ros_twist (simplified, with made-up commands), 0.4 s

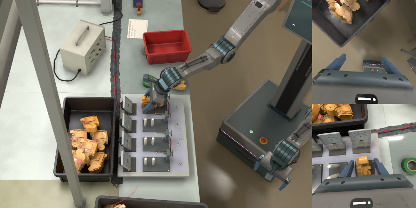R 808 -366 826, 36 -34 -87, -71 -71 -2, 62. L 724 239 847, 0 0 -100, 0 -100 0, 110. Camera 1577 324 2240, -46 -37 -81, -69 72 6

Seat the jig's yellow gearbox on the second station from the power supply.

right_twist: {linear: {x: 0.002, y: -0.002, z: -0.007}, angular: {x: -0.01, y: -0.01, z: 0.00}}
right_gripper: {position: 0.022}
left_twist: {linear: {x: 0.000, y: 0.000, z: 0.000}, angular: {x: 0.00, y: 0.00, z: 0.00}}
left_gripper: {position: 0.110}
